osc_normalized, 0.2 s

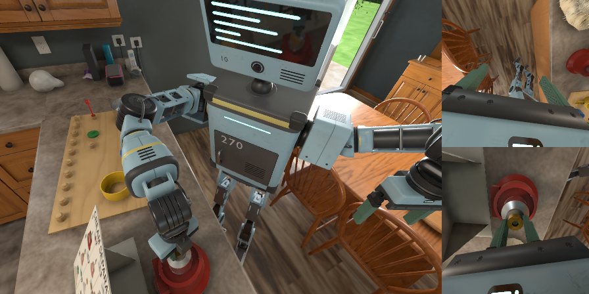R 503 -6 202, 1 1 -100, -97 25 0, 31. L 271 404 388, 0 0 -100, 49 -87 0, 110. Base. Camera 652 164 797, -66 -30 -69, -47 88 6

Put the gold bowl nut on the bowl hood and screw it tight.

[-0.004, 0.000, -0.001, 0.000, 0.001, -0.005, 0.16, 0.000, 0.000, 0.000, 0.000, 0.000, 0.000, -1.00, 0.000, 0.000, 0.000]
